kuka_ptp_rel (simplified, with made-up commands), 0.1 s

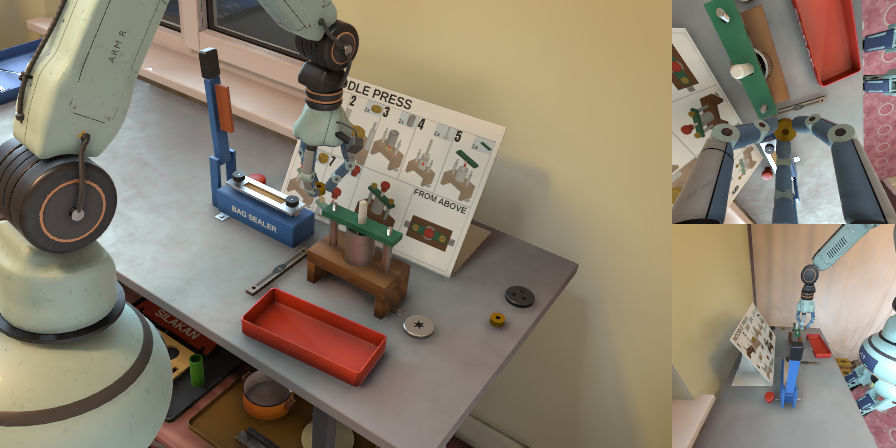R joints 10 18 113 1 43 -143, 412 -76 950, -3 -1 -100, -67 74 2, 20, tips 0 -17 146, 16 10 146, -15 8 146. Torso joints 273. Base. Camera -400 -683 1586, 67 47 -58, 60 -80 5

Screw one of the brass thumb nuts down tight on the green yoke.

PTP_REL {A1 0.62, A2 0.65, A3 -1.57, A4 0.31, A5 0.53, A6 -5.04}
GRIP(4.9)
